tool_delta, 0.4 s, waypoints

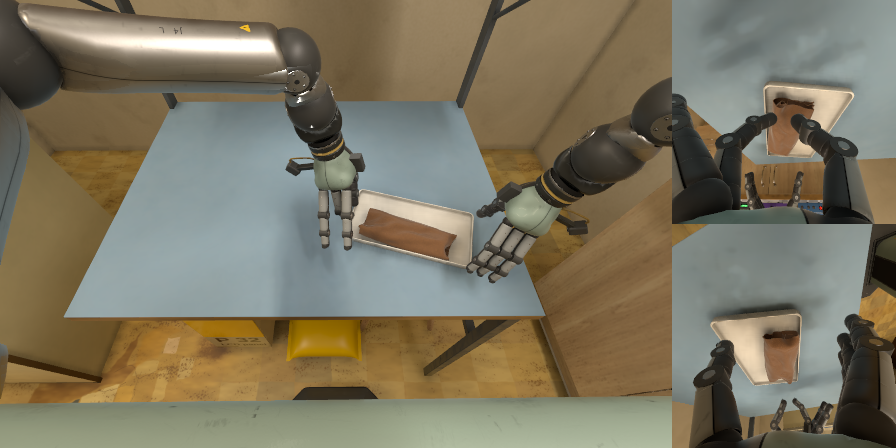R 285 497 312, -30 95 4, -28 -5 -96, 124, tips 0 -71 147, 23 75 146, 0 71 148, -23 75 146. L 31 494 389, 30 95 -8, 28 0 96, 15, tips 0 17 145, 23 -102 130, 0 -16 147, -23 -103 129. Base. Camera 576, 0 82 57, 100 0 0

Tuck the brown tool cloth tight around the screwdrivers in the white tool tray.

R486482502500500500502t500496498i500499501m500502499r500499500 L500500500500500500501t500500500i500500500m500500501r500500500 B500500500
